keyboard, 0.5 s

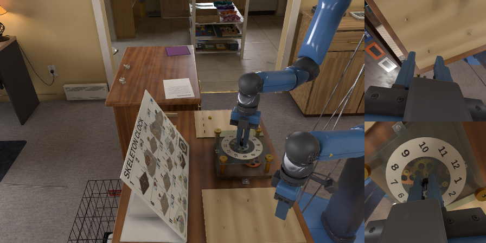R 200 656 788, -3 99 -10, -93 0 36, 12. L 267 661 501, 0 100 0, 58 0 81, 35. Base. Camera 752, -1 58 81, 100 2 0

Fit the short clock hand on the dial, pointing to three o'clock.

R> f3 z15
